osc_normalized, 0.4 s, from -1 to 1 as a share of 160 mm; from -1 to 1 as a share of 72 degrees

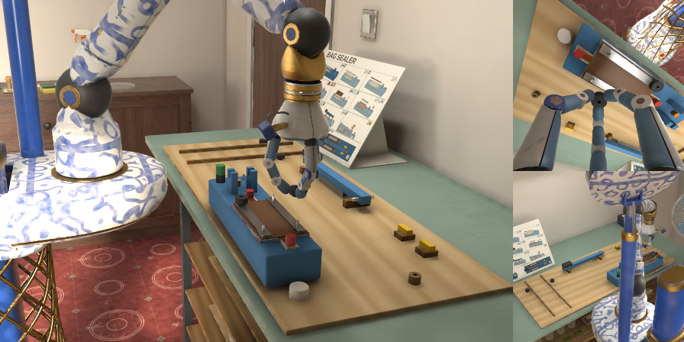R 372 -398 147, -1 2 -100, -3 100 2, 18, tips 0 -16 146, 14 9 145, -16 9 146. Base. Camera 12 -1195 470, 32 89 -32, 94 -33 2

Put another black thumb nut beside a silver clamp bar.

[-0.014, -0.079, -0.140, -0.001, 0.002, 0.033, 0.95, 0.000, 0.000, 0.000, 0.000, 0.000, 0.000, 0.000, 0.000, 0.000, 0.000, 0.000, 0.000]
